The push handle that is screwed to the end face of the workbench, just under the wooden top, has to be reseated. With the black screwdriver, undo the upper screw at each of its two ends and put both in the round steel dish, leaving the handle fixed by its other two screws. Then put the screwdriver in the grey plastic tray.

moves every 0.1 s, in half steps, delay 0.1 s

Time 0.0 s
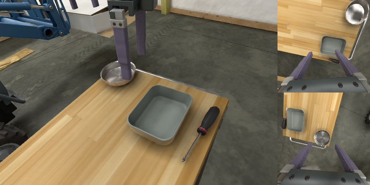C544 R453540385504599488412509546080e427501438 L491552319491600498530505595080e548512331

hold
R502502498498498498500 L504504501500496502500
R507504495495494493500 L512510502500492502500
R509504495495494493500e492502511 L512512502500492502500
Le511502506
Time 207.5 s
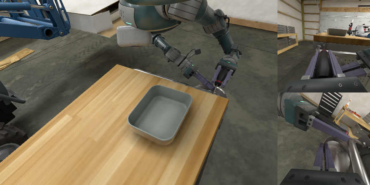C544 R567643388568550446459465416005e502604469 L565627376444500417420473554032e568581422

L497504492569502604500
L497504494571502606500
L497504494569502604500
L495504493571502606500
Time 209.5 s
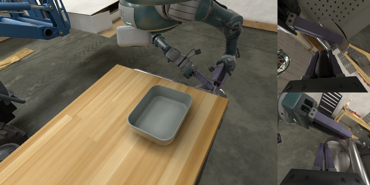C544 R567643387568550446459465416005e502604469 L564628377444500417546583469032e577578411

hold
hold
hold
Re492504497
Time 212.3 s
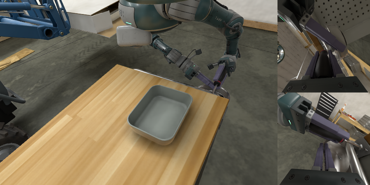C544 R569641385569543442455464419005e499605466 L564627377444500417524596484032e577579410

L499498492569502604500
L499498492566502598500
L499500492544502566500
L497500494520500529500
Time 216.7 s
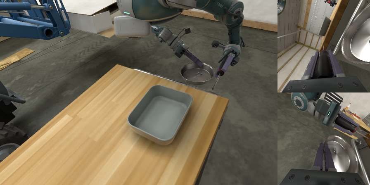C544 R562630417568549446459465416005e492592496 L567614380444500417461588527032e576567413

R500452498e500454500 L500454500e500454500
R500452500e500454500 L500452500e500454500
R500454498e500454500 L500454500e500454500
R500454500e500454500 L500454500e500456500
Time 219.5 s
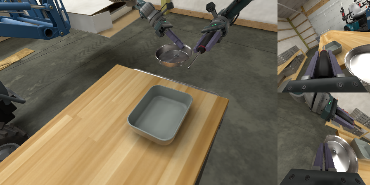C544 R533599409557550434444465425005e478559499 L539581371441506420425530558032e584532388

R374500463498524502500 L382484460555504574500e476532434
R376498463500524502500 L394486466552504567500
R376498465498524500500 L417488473540504552500
R377498466498522500500 L444490480527502536500
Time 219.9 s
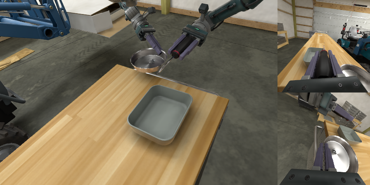C544 R508599402545550426433465435005e467559499 L517578364436507424426470560032e580537376

R385504469500520502500 L469494488515502520500
R403510473500518502500 L487496494
R428518480498516502500 L496498497
R453526488
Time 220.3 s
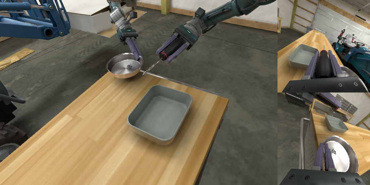C544 R486600396535550421424465445005e457557497 L509577361433506426433450556032e578539373

R476528495500504500500
R492526497500502500500
R498518500 L500500500500498500500
R502512500500500502500
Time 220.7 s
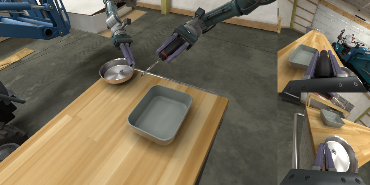C544 R480605395531549419422465449005e454556495 L509577361433506426433450556032e578539373

R500506500500500502523
hold
R500500500500500500500
hold
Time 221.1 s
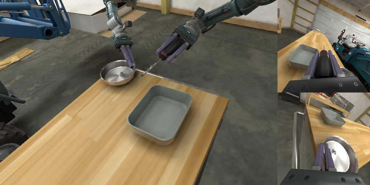C544 R480607395531549419422465449008e455557495 L509577361434506425433450555032e578539374

hold
hold
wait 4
R502500502
hold
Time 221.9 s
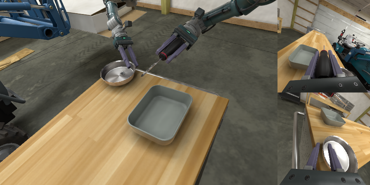C544 R480607395531550419422465449028e454557495 L509577361434506425433450555032e578539374

hold
hold
R500492500
R500482500
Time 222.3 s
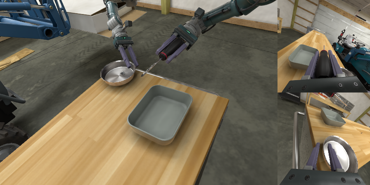C544 R480607395531550419422465449028e455557495 L509577361434506425433450555032e578539374

R498464500498498502500 L498500502
R500452500495492505524 L494500503
R500440498488478517500e460478501 L479504509
R502438498480462530500 L461508517
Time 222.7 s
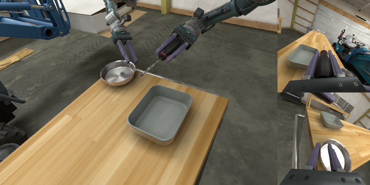C544 R480599395532549419424462447028e455556497 L508577361434506425433451555032e578539374

R502442500468446542500 L440514528
R504450503463434550500 L425516534
R501456504460428555500 L414518539
R499458504458428557500 L410518540
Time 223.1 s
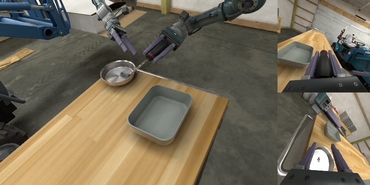C544 R481589395548545425463433436052e439547493 L496580367434506425433450555032e574546381

R501460504459430553500 L416518539
R504460503461432551500 L423518536
R504468503468442542500 L437514530502502500500
R502478502478460529500 L455510520
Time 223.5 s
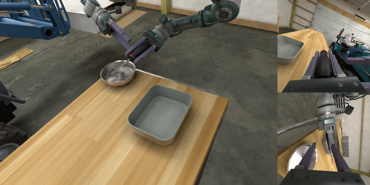C544 R481581396564547439518414452052e428539485 L480583375434506425433450555032e563556392

R500488502488478517500 L476506511
hold
L498500502
hold
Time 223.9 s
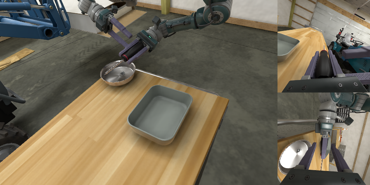C544 R481579396567550445534414463052e426537482 L475584377434506425433450555032e558558395

hold
R507504495
R513508490
R525516479
R534522472
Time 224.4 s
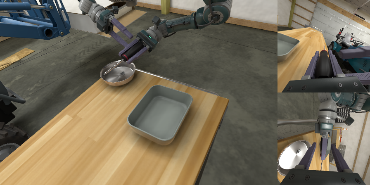C544 R482580395567550445534414462052e427538481 L475584377434506425433450555032e558558395

R538524471
R534524474
R523518481
R514510488
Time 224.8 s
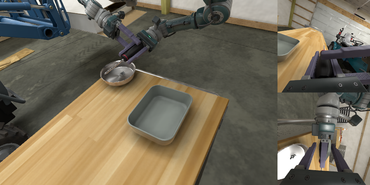C544 R488584390567550445533414462052e429542474 L475584377434506425433450555032e558558395

R507504495
hold
hold
R500500500500498500460
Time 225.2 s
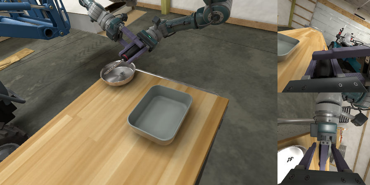C544 R490585388567550445534414462052e430543472 L475584377434506425433450555032e558558395

R498500500500498500460
R498500500500500500460
hold
R500500500500500500460
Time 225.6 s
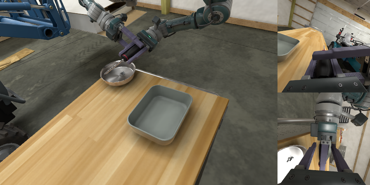C544 R490585388567550445534414463050e430543472 L475584377434506425433450555032e558558395

R500500500500500500460
hold
hold
hold
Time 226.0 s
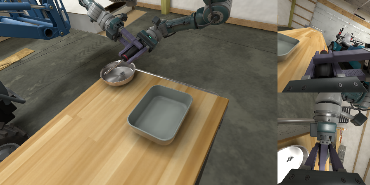C544 R490585388567550445534414463034e430543472 L475584377434506425433450555032e558558395

hold
L500500500500500500520
hold
hold
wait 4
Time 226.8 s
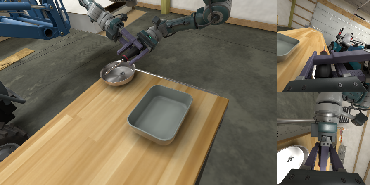C544 R490586388567550445534414462034e430543472 L475584377434506425433450555052e558558395

hold
L507500507
L519498521
L537496541
L552496561
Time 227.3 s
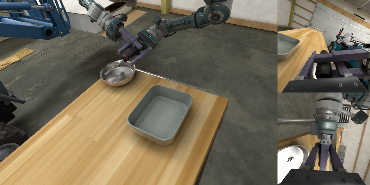C544 R490585388567550445534414462034e430543472 L477584378434506425433450555052e559558396

L563494573
L568494580
L561494571
L547496555
